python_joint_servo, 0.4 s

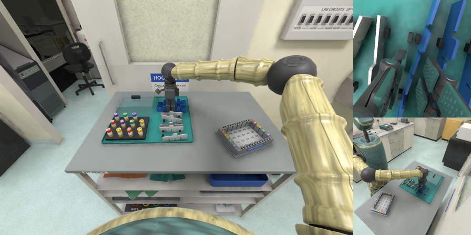R joints 106 6 70 79 110 76 -28, 784 174 43, 0 0 -100, 99 10 0, 24. Torso joints 557. Head 11 42. Camera 133 15 553, 73 14 -66, 19 -98 0
arm.servo_j([1.855, 0.113, 1.220, 1.386, 1.916, 1.325, -0.495])
arm.gripper.move(0.024)
torso.move(0.557)
head.move(0.187, 0.726)

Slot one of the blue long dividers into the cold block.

arm.servo_j([1.854, 0.113, 1.220, 1.384, 1.916, 1.325, -0.497])
arm.gripper.move(0.000)
head.move(0.188, 0.726)
